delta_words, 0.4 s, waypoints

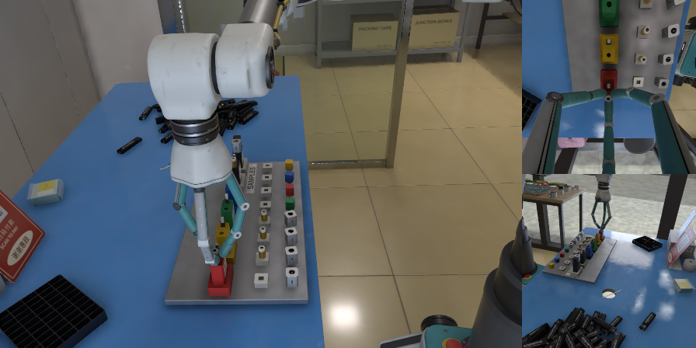R -98 448 485, 0 100 0, 85 0 -53, 8, tips 0 -11 199, 8 5 199, -9 5 199. Base. Camera 538, -3 54 84, 100 6 0

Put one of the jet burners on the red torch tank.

R down 1 close 2t500499500i500500501m500500501 B500500500
